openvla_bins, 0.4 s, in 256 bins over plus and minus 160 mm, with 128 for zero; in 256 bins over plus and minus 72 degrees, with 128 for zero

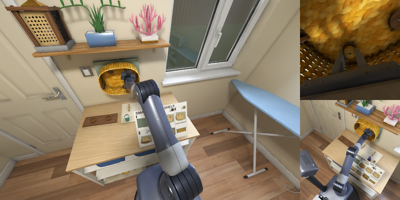R -205 -255 890, -25 -66 71, -93 -5 -37, 29. Base. Head -14 43. Camera 810, 0 -73 -68

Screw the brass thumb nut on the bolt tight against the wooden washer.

128 128 128 128 128 128 102 128 128 128 128 128
